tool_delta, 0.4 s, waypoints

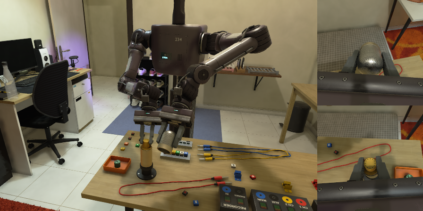R -42 449 729, -6 71 -70, -100 0 8, 24. L 34 374 604, -35 60 -72, -89 4 46, 47. Base. Camera 607, 1 38 93, 100 -1 0

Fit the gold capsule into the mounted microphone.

R494499505500499500476 L500500500500500500490 B500500500
